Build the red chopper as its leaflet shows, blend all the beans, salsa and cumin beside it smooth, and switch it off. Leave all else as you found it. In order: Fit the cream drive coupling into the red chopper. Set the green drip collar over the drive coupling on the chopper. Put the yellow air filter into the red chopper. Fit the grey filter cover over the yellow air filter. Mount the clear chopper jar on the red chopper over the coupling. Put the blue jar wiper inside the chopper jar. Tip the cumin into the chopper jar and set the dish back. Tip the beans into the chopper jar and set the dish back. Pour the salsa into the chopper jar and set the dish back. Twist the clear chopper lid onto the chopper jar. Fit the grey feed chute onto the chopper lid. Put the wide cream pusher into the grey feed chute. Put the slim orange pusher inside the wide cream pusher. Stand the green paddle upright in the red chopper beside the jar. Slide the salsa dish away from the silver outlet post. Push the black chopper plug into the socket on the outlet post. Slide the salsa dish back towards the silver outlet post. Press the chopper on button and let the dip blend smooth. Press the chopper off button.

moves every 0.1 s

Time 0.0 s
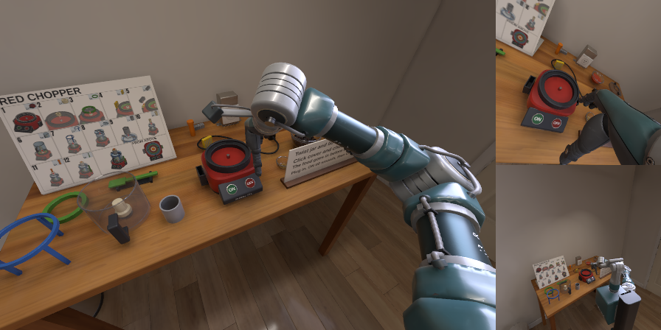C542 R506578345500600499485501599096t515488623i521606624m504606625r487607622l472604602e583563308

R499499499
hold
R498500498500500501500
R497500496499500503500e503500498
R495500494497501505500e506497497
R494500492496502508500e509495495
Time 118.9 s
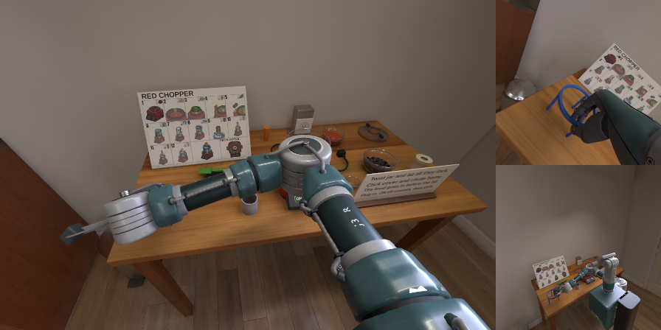C542 R435613326493598516460483590007t514536625i523557626m506559626r491540561l479540555e528562320

Rt501489500i500511499m500510500r500500502l500500502
Rt501488500i501513499m500512500
Rm500507500r500500502l500500502
Ri501504500r499500502l500500502
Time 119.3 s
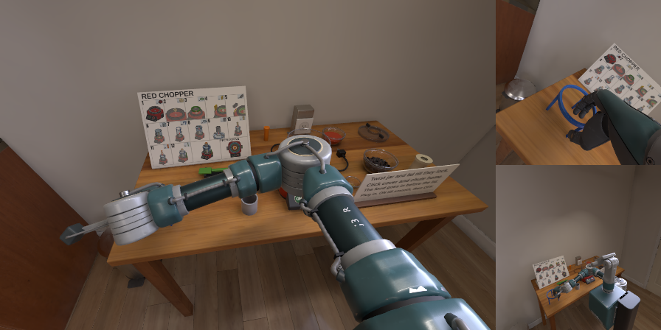C542 R435613326493598516460483590031t515524625i523570625m506571625r491540564l479539557e528562320

hold
Rr500500502l500500502
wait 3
R497501499t500505500i500497500m500497500e498496500
R495503498t500506500i500495500m500495500e495499499
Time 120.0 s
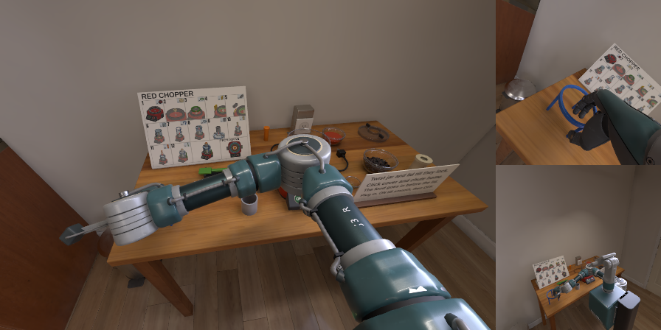C542 R435613326493598516460483590029t515525625i524569626m506569625r491540566l478539560e527562320

Ri500495500m500495500
Rt501505499i500498500m500498500
Rt501513497i499494499m500495498r500501498l500500498
Rt500500499i500499500m500499500r499500500l501500500
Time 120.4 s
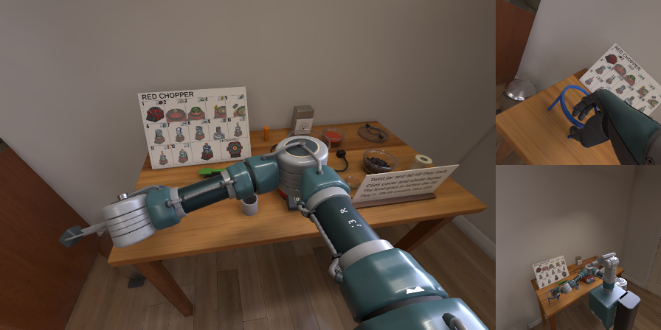C542 R434615327493598516461483590013t515535623i523563625m506564625r490540565l478539559e526563320

Rt500497500
Rt500499501i500496500m500497501r500500501
Rt500501501i500495500m500495500
Rt500503501i500495500m500495500
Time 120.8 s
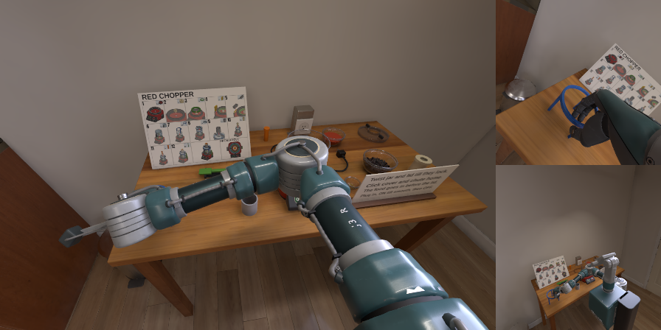C542 R434615327493598516461483590012t515533624i523560625m506560625r490540566l479539559e526563320

Rt500504500i500495500m500495500
Rt500505500i500495500m500495500
Rt500505500i500495500m500495500
Rt500505500i500496500m500495500
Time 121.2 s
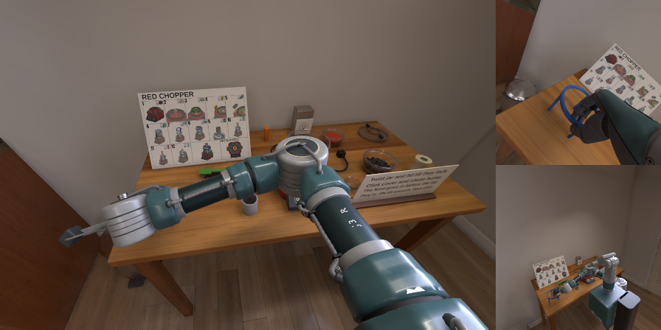C542 R434615327493598516461482590004t515536625i524556626m506555626r490540566l479539559e526563320

Rt500502499i500498499m500499499
Rt501512495i499494497m500495497r500500499l500500499
Rt502522490i497489495m499491494r500500497l500500497
Rt503529487i497486494m499487493
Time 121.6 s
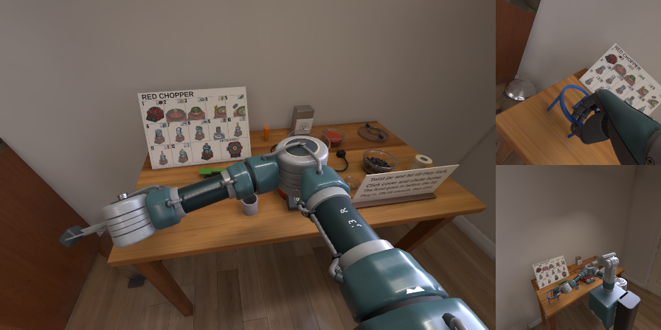C542 R434615327493598516461483590001t515538624i524555625m506555625r490540564l479539558e526563320

Rt503527488r500500497
Ri497486494r500500497l501500498
Rl501501498
Rr500500497l501501498
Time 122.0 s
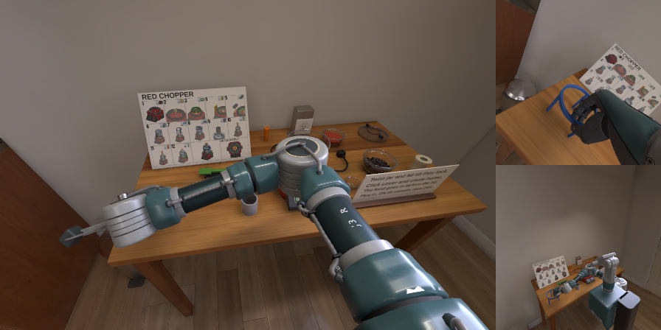C542 R434615327493598516461483590001t515538624i524554625m506555625r491540561l479540555e526563320

Rr500500497l500500498
hold
R500499499r499501497l500500498
R500494499
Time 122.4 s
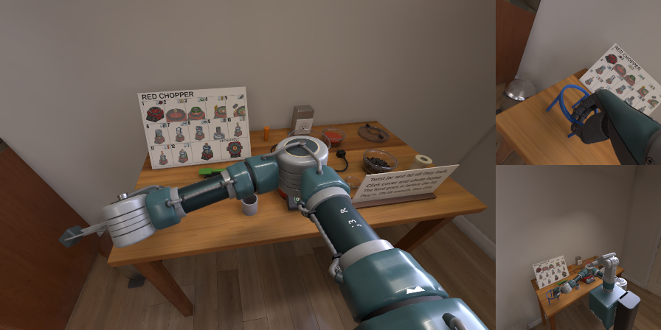C542 R434615327493598516461483590001t515538624i524554625m506555625r490540558l479540553e526563320

R500488499
R500477499t504527488r500501499l500501499
R501467500
R505458501
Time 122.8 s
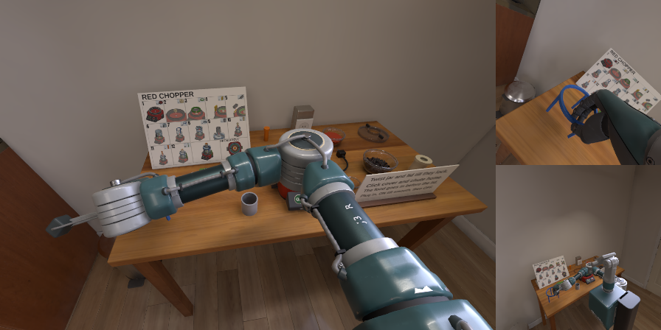C542 R434605327493598516461483590001t515538624i524554625m506555625r490541557l478541552e527559320

R512454503m499487493r500502499l500501499
R521450505e524468502
R528446507500499500500
R532443509
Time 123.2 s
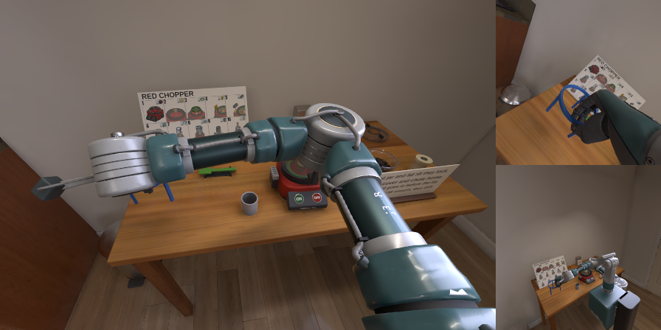C542 R444583329492598516460482590001t515539624i524554625m507555625r490543556l478542551e535546321

R534444509500499499500
R535447510
R536452510e537478493
R540460511
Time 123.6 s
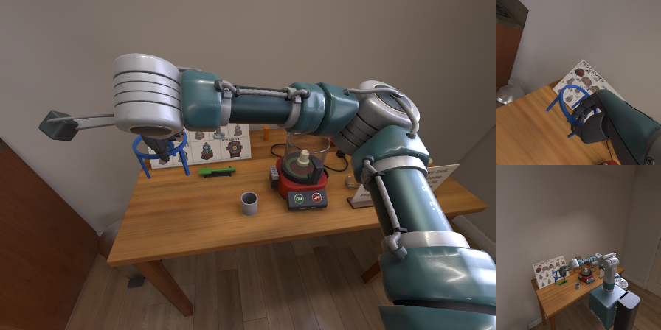C542 R458562333493598516459483590001t515539624i524554625m507555625r490543556l478542551e549537319

R544467512
R550477514500499500500
R554485516
R558493517e557510481
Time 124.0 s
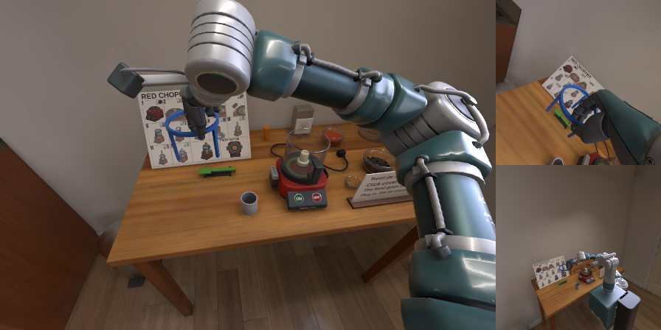C542 R479554340492598516458483589001t515539624i524554625m507555625r490543556l478542551e568536315

R560497518
R561500518500499499500
R561500518t505526488
R561499518
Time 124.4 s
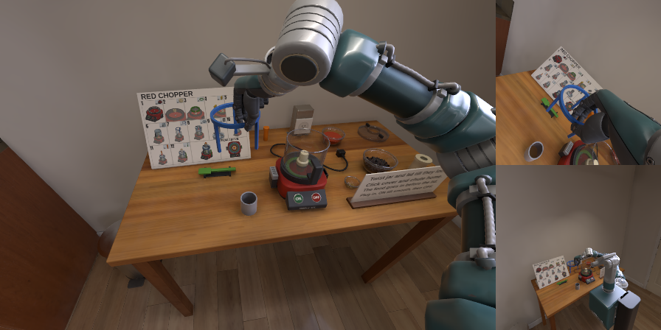C542 R501554346493599515457483589001t515539624i524554625m507555625r490543556l478542551e590542305

R560499517501499500500e544515465
R559500517e539511464
R559501517
R561502518500499500500
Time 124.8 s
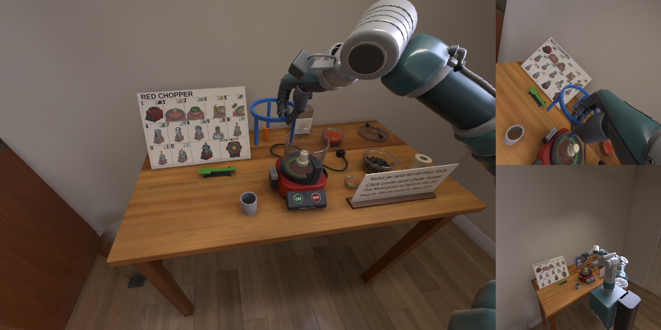C542 R528554355492598516456482588001t516539624i524554625m507555625r490543556l478542551e605547291

R563504518
R559505517
R549504514
R533503509
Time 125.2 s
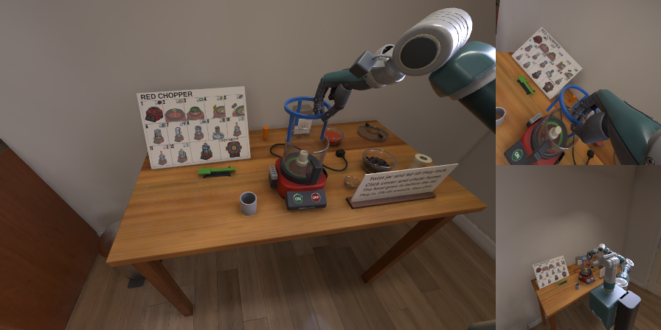C542 R550556361492598515455483588001t516539624i524554625m507555625r490543556l478542551e613551280

R520501505
R509500502
hold
hold
hold
